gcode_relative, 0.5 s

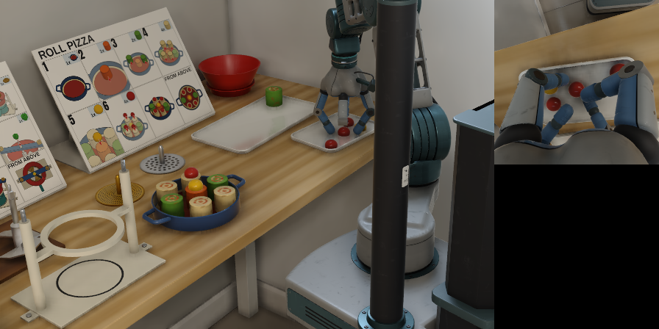R 493 -325 22, 0 -1 -100, 75 66 0, 42, tips 0 -31 158, 21 0 125, 0 30 158, -21 0 125. Camera -734 980 812, 70 -57 -44, -65 -76 -5

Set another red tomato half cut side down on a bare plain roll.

G91 G1 X0.0 Y-0.1 Z-0.3 A0.0 B0.0 C0.0 S20.2
M100 (thumb) 0.0 14.9 1.5
M100 (middle) 0.0 -8.4 0.8
